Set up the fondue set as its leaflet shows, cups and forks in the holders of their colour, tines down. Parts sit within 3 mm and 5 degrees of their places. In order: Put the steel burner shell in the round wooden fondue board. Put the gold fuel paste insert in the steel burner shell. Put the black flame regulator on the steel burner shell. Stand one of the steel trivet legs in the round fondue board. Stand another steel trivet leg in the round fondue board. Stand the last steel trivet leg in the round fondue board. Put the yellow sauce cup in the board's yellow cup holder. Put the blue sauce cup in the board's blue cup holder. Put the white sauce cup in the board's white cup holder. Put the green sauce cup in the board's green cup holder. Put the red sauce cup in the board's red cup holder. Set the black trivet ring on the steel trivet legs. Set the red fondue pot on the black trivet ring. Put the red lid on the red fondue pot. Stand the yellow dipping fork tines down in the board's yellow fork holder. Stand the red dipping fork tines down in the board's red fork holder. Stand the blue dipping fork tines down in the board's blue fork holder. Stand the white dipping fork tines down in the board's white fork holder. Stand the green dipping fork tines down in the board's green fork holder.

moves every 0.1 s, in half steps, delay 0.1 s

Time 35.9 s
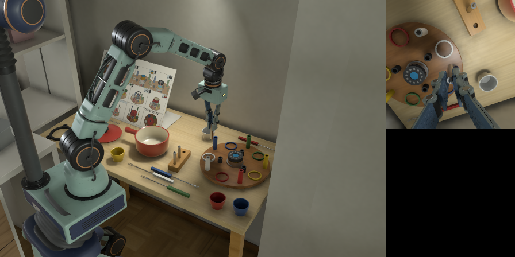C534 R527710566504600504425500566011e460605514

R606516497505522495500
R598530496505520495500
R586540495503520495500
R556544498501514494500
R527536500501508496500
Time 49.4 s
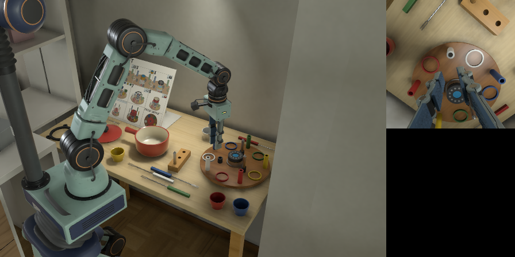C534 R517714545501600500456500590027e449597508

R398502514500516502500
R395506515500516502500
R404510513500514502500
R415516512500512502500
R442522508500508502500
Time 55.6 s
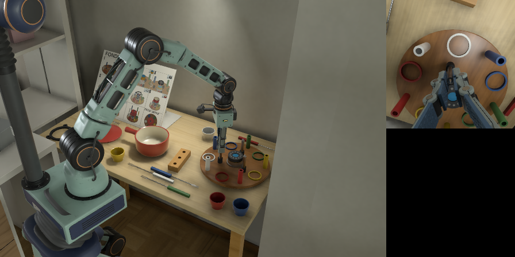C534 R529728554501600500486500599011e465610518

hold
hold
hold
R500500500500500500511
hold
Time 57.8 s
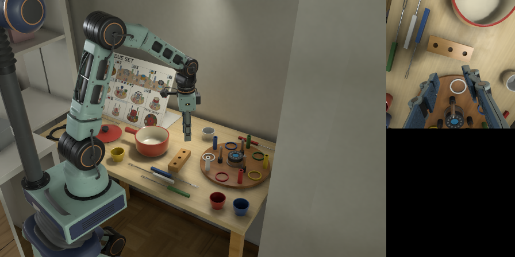C534 R490712558502600501488499599047e435593506

R396502511500500502512
R396502511
R397504509500502502512
R397506509
R399508510500500502509
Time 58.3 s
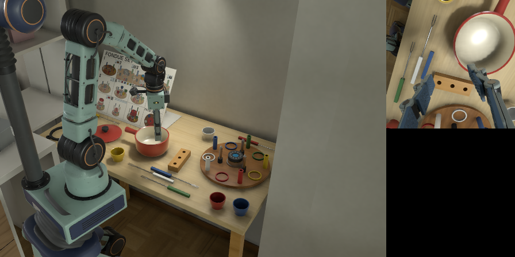C534 R462713560502600501489500599072e425590499

R397510509
R399516510
R399524510500502502500
R405536509
R428552509
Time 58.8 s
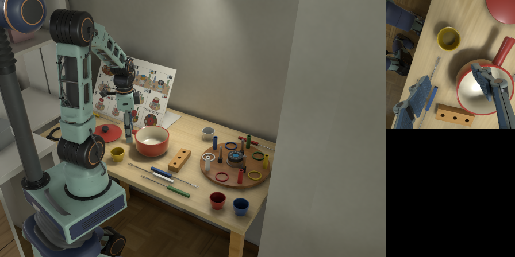C534 R435718563502600500489500599078e420590500

R451566506
R475560502
R490542500501500502500
R500520500
hold
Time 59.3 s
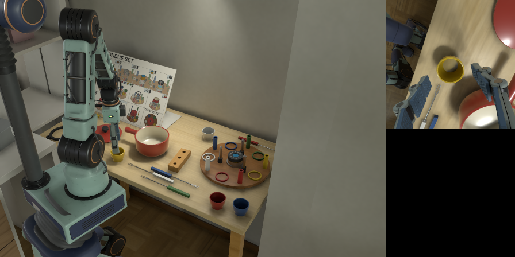C534 R425732564501600500489500599078e423592510

R500500500
hold
R500502500
R500508500
R500518500
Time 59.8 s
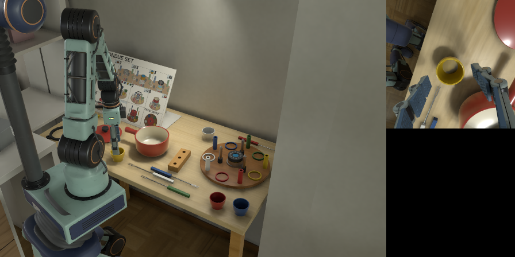C534 R425732564500600500490500599078e423592511

R500528500
R502534499
R502530500
R500520500
R500508500
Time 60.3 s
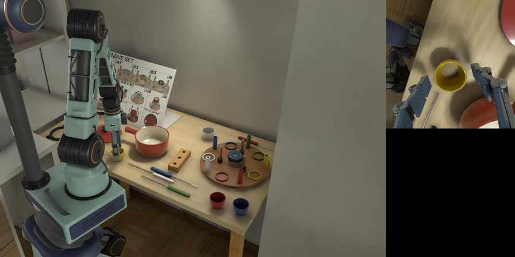C534 R425740564500600500490500599078e425595518

R500502500
hold
R500500500500500500468
hold
hold
hold
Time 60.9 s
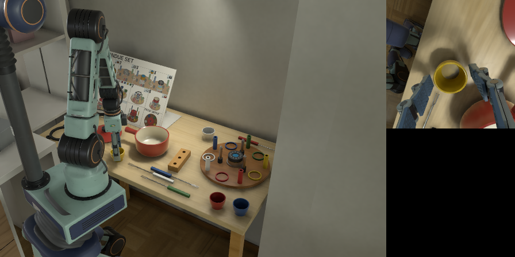C534 R426740564500600500490500599058e425595518

hold
hold
hold
hold
R501484504
R503466511
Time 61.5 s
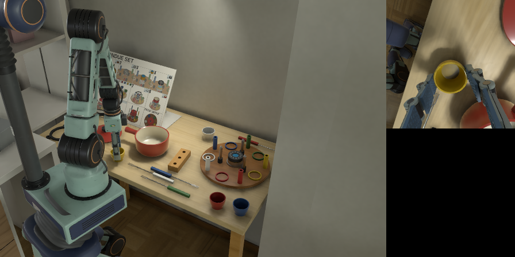C534 R426740564500600500490500599055e424595517

R508444525500502500500
R514426536500504500500
R522414543500504500500
R528410544500504500500
R533408541498504500500
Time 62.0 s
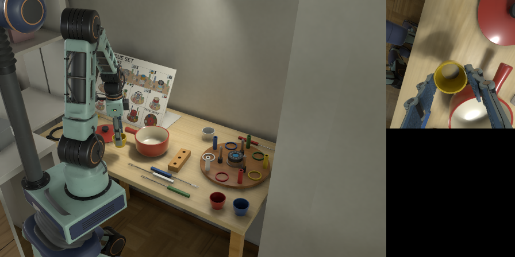C534 R429722572501600501492499600055e423591507

R540410539498504500500
R549414537500504500500
R553418534500506500500
R560420531
R565424529500504500500
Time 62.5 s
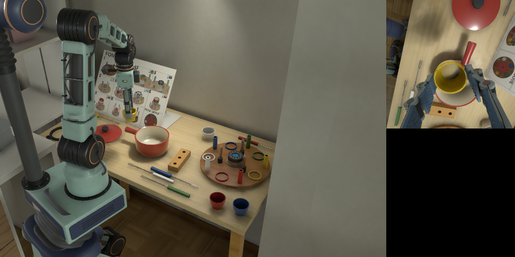C534 R441698582500600500496500600055e424591505

R574426525500506500500
R578432519
R583440514499504498500
R590442512500504498500
R591450506500504500500
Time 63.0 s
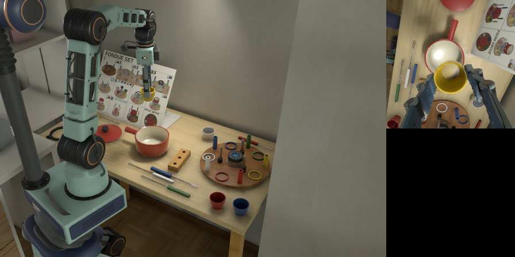C534 R462679588500600500500500600055e429592509

R597456501500504500500
R597466497500504498500
R601470492500504498500
R602478488500506498500
R605484485
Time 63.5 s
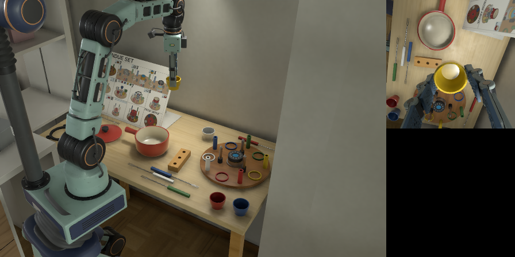C534 R488668587500600500504500600055e439597516

R604494480500504500500
R603500476500504500500
R600508471500504498500
R599514467499506498500
R594522463
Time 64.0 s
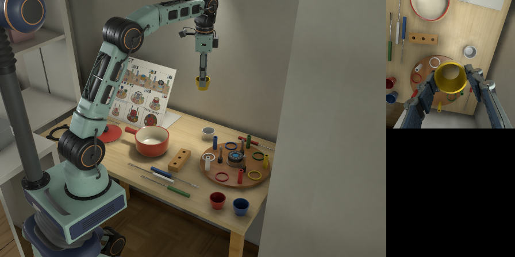C534 R516668581500600500508500600055e454605521

R594530462500504498500
R592538455500504498500
R586544453500504498500
R578550453500504498500
R570556449500506498500
